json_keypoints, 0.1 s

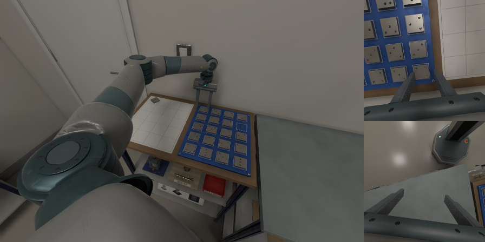R 519 -344 251, 0 0 -100, 0 100 0, 128. L 698 433 50, 0 0 -100, -44 90 0, 58. Base. Head 44 44. Camera 115 56 579, 51 49 -70, 69 -72 0
{"right": {"points": [519.6, -344.5, 371.0, 519.3, -418.4, 250.9, 519.2, -270.4, 251.0]}, "left": {"points": [697.5, 432.8, 169.7, 680.7, 468.1, 49.7, 715.4, 397.9, 49.8]}, "base": [0.0, 0.0, 0.000], "head": [0.763, 0.775]}

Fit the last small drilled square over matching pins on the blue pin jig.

{"right": {"points": [519.4, -344.3, 371.1, 519.2, -418.2, 251.0, 519.2, -270.2, 251.1]}, "left": {"points": [679.1, 472.1, 183.7, 657.5, 504.8, 63.7, 701.6, 440.1, 63.7]}, "base": [-0.1, 0.1, 0.000]}
